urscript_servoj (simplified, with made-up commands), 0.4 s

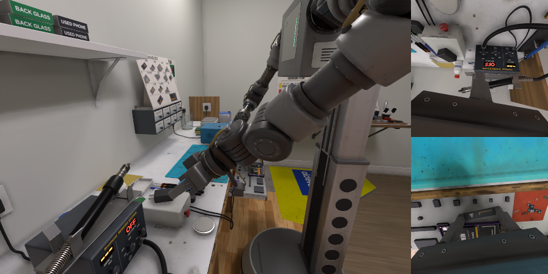R joints 25 29 -81 91 -53 -53 -56, 270 -180 26, 0 0 -100, 8 -100 0, 71. L joints 34 76 -86 110 13 -30 69, 474 461 259, 75 -6 -66, 19 97 13, 0. Torso joints 914. Base. Camera 329 843 528, 16 -94 -30, -99 -16 -3
right: servoj([0.4331, 0.5058, -1.4191, 1.5830, -0.9279, -0.9221, -0.9828])
right: rq_move(91)
left: servoj([0.5894, 1.3284, -1.5096, 1.9261, 0.2242, -0.5265, 1.2074])
left: rq_move(255)
set_torso([0.914])
set_base([0.000, 0.000, 0.0000])

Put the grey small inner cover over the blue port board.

right: servoj([0.4371, 0.5094, -1.4062, 1.6150, -0.9775, -0.9357, -0.9446])
right: rq_move(103)
left: rq_move(254)
set_base([0.000, 0.000, -0.0004])
